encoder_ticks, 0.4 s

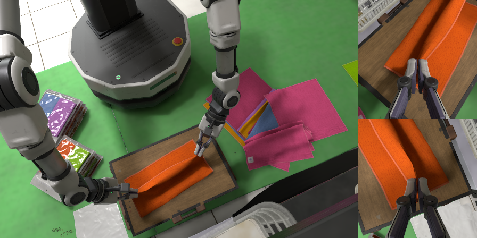R joints 91 23 67 64 -37 42, 621 -348 306, 27 47 -84, 85 -52 -1, 2. L joints 84 -19 57 100 -31 42, 636 -84 304, 27 -65 -71, -90 -42 5, 2. Torso joints 275. Camera 822 -259 1166, -35 20 -92, 58 81 -4
3080,2304,2811,2771,1631,2530,2,3002,1828,2698,3187,1697,2530,2,275

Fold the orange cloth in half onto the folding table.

3056,2309,2794,2751,1605,2530,0,2987,1826,2701,3210,1700,2498,0,275
